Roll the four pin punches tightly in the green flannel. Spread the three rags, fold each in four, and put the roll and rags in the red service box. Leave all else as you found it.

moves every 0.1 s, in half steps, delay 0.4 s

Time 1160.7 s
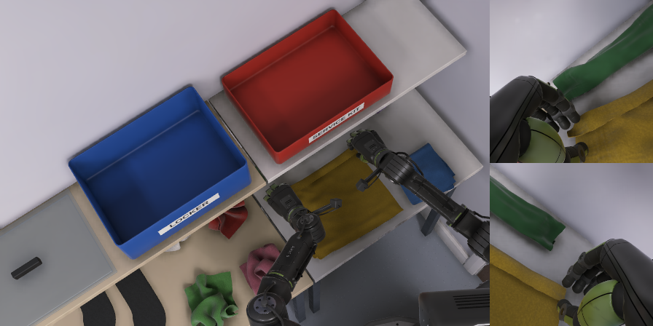C567 R537975448485596525448471581019t515532623i521565625m504566625r487568622l473570609e615937367 L484975414484596524552529419025t515473624i521433626m504433625r488432622l473430610e475905317

R499498502 L499498502
R497498505 L497498505
R492498509 L492498509
R491498511 L490496513
R490498513 L492496514e512492516
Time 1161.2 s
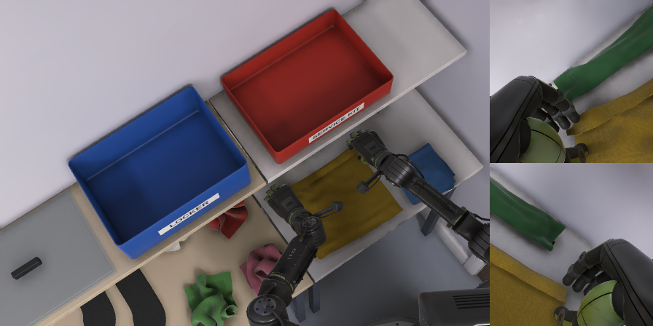C567 R537976448484595526449470580026t515526624i521567625m504567625r487568622l473570609e615938365 L484975414483595526551531420026t515474624i521433626m504433625r488432622l473430610e475906317

R490496513501502503500 L490496513
R490496513 L489496512
R493496512500500500500 L491496511498500499500
R491492511 L493494512
R491492511 L491490511
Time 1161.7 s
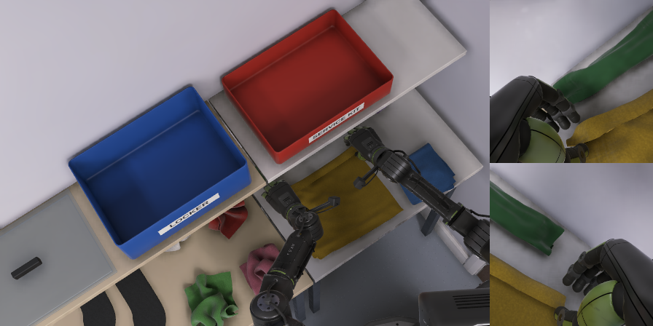C567 R535976451484595526449469580026t515526624i521567625m504567625r487568622l473570609e612936368 L482975417483595526551531420026t515474624i521433626m504433625r488432622l473430610e477905319

R491488511 L491488511
R492486509 L492488509
R493486508 L493486508
R494484506 L494484506
R495482504498500499500 L495482504498500499500
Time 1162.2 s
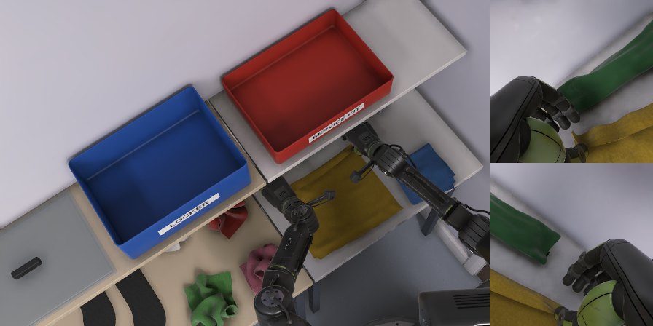C567 R533976455483595526449469580026t515526624i521567625m504567625r487568622l473570609e609934370 L480974421484595525551530420026t515474624i521433626m504433625r488432622l473430610e479904321

R496480503 L496480503
R498478503498500499500 L496480503498500499500
R498480503497500498500 L496482503497500498500
R496482503 L497484501
R497488501 L497488501
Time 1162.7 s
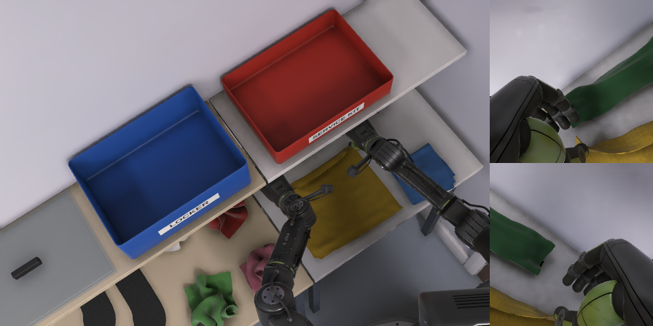C567 R531972457484595525449470581026t515526624i521567625m504567625r487568622l473570609e607932373 L478971424484596525551530419026t515474624i521433626m504433625r488432622l473430610e480902323

R499492497 L498492499
hold
hold
hold
R505494491497500498500t500497500i500503500m500503500r500503500l500502500 L503492490497500498500t500503500i500497500m500497500r500498500l500498500
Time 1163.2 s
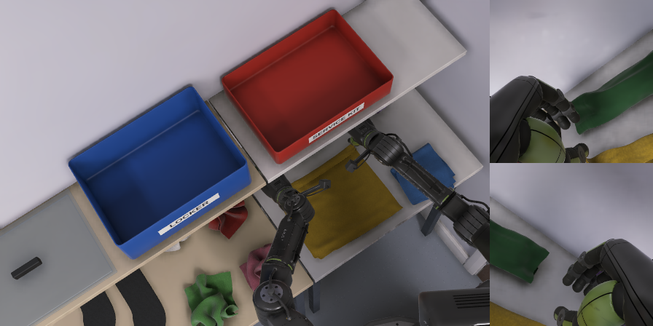C567 R530968459485596523449472581026t515526624i521567625m504567625r487568622l473570609e606930375 L477967425485596523552528419026t515474624i521433626m504433625r488432622l473430610e479900324

R508488482491500495500 L508488482494500494500
R513480473489500491500t500498500i500502500m500502500l500502500 L513480473489500491500e480478495
R516478468487500490500 L517478466487500490500e478474494
R514480471489498491500 L513480468488500493500
R509486480491498495500 L510486478490500494500
R504492489495500497500 L506492490
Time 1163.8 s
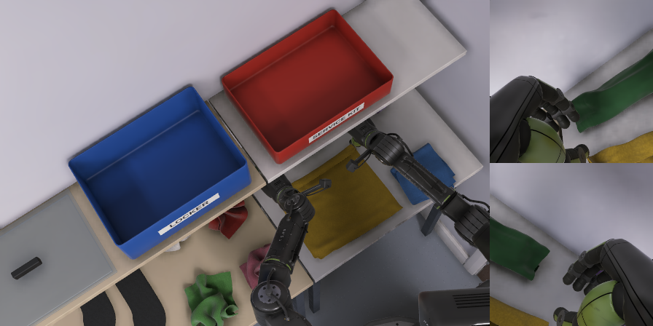C567 R531967457486597520448475582030t515524624i521569625m504570625r487570622l473571609e607930375 L478966423487597521552525418030t515476624i521431626m504431625r488431622l473428610e477898323

L503496495
hold
hold
R507502488498500499500 L505502487498500499500
R514508476495500497500 L513508477496500495500
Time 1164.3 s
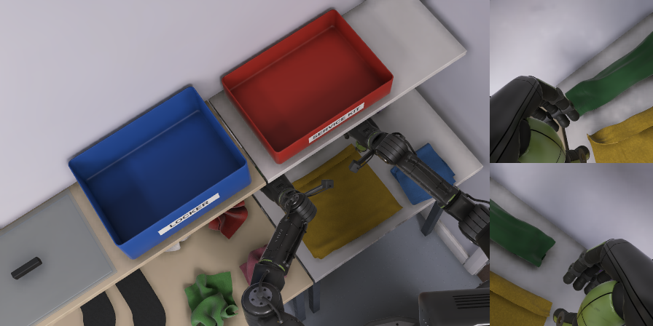C567 R535964451492599512447486583031t515524624i521570625m504570625r487570622l473572609e609930376 L481962417492599512553514417032t515477624i521430626m504430625r488430622l473428610e473894321

R521516463493500496500 L520516465494500494500
R524522456491500495500e525512489 L525520459491500495500
R522522460492500493500 L524522461491500495500
R518522469492500493500 L518524469491500495500
R513524477493500496500 L512524479493500496500
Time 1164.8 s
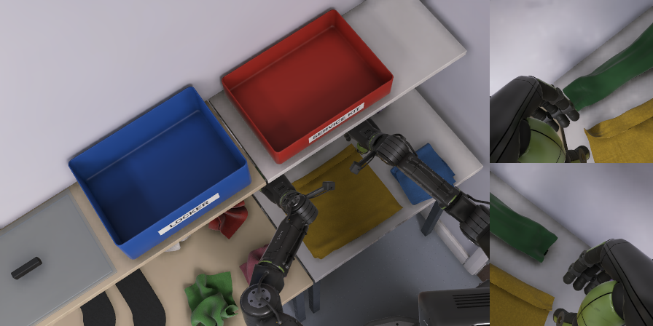C567 R536965449494599510447488584031t515524624i521570625m504570625r487570622l473572609e610931375 L483963415494599510554512416032t515477624i521430626m504430625r488430622l473428610e472894320

R508524486495500497500 L507522488
R504524493497500498500 L504522493497500496500
R500522496497500498500 L502524497
R499516497 L498518499498500499500e509504508
R498510499 L499510497
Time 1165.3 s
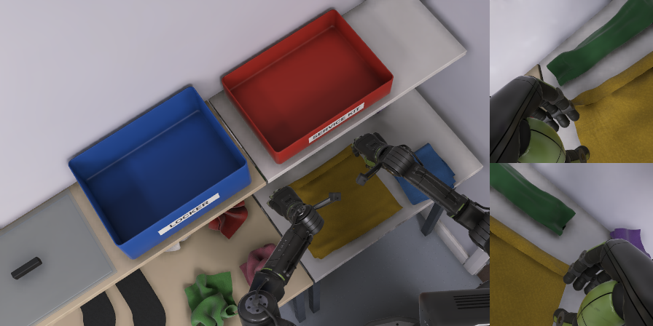C567 R542971439498600503446497584031t515524624i521570625m504570625r487570622l473572609e616934371 L488970406498600502554503416032t515477624i521430626m504430625r488430622l473428610e471897318

R499504497 L499502497
L501500498
hold
hold
hold
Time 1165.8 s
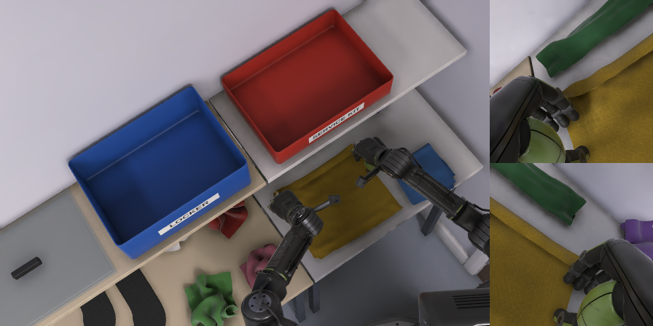C567 R542977439500600500446500584031t515524624i521570625m504570625r487570622l473572609e615934371 L489976405500600500554500416032t515477624i521430626m504430625r488430622l473428610e472900318

hold
R500498500
R501500498 L501500498
R499502497 L501502498
R499504497 L499504497
R499502497 L499504497
R501502498 L500504496
R501504498 L500502496
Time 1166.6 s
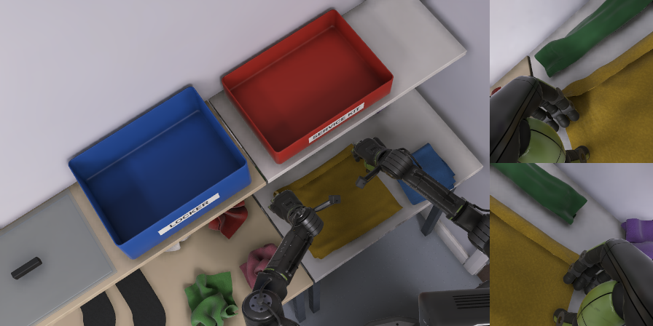C567 R542978439500600500446500584031t515524624i521570625m504570625r487570622l473572609e615934370 L489977405500600501554500416032t515477624i521430626m504430625r488430622l473428610e473900318

L499504497498500499500
hold
R499504497
hold
hold
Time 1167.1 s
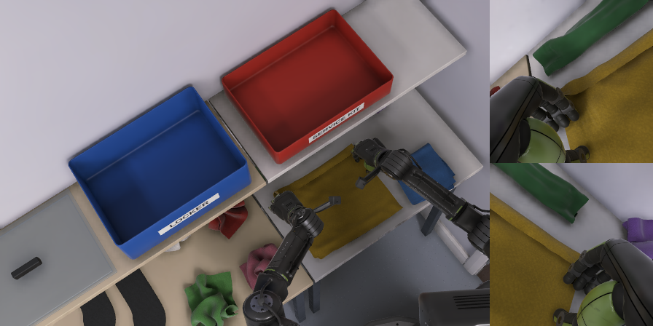C567 R542979439500600500446500584031t515524624i521570625m504570625r487570622l473572609e615935370 L489978405500600501554501416032t515476624i521430626m504430625r488430622l473428610e473901318

Rt500505500i500495500m500495500r500494500l500495500 Lt500495500i500505500m500504500r500506500l500505500
hold
Ri500495500m500495500r500494500l500495500 Lt500495500m500504500r500506500
Rt501504500i500495500m500495500r500494500l500495500 Lt500496500i500505500m500504500r500506500l500506500
Rt501504500i500495500m500495500r500494500l500495500 Lt500496500i500505500m500504500r500506500
Ri500495500m500495500r500494500l500495500 Lt500496500i500505500m500504500r500506500l500506500
Rt500504500i500495500m500495500r500494500l500495500 Lt500496500i500505500m500504500r500506500l500506500
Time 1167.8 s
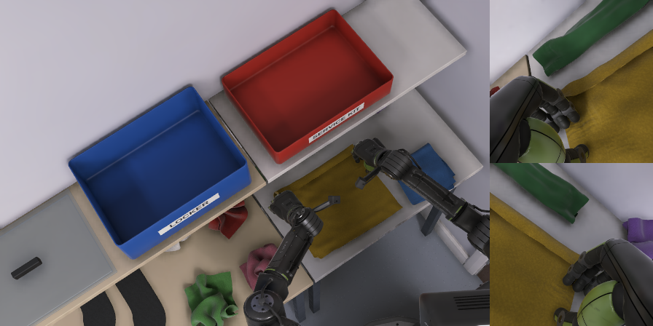C567 R542979439500600500446500584026t514526624i521567625m504566625r487566622l473569609e614935370 L489978406500600500554500416026t515474624i521433625m504433625r488434622l472431610e473901318

Rt500504500i500495500m500495500r500494500l500495500 Lt500496500i500505500m500504500r500506500l500506500
Rt500504500i500494500m500495500r500494500l500495500 Lt500496500i500505500m500504500r500506500l500506500
Rt500505500i500494500m500495500r500494500l500495500 Lt500496500i500505500m500504500r500506499l500506500
Rt500505500i500494500m500495500r500494500l500495500 Lt500495500i500505500m500504500r500506499l500506500
Rt500505500i500494499m500495500r500495499l500495500 Lt500495500i500505500m500504500l501506499
